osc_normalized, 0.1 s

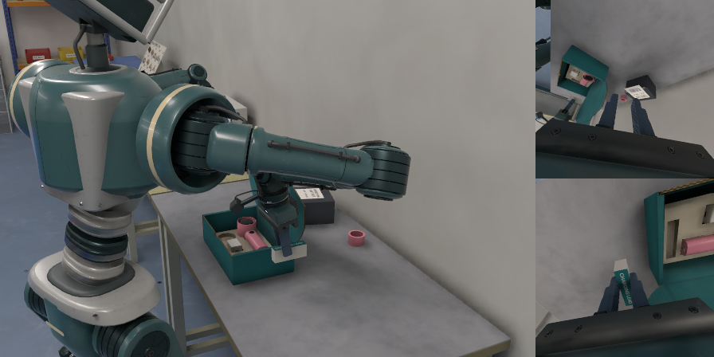R 326 -195 113, 16 -9 -98, 46 89 -1, 19. L 598 235 233, -1 -62 -79, 100 -1 0, 24. Base. Camera -531 -856 706, 72 59 -36, 63 -77 -1

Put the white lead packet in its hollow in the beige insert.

[0.035, 0.131, 0.024, 0.010, -0.001, -0.007, 0.70, 0.000, 0.000, 0.000, 0.000, 0.000, 0.000, 0.56, 0.000, 0.000, 0.000]
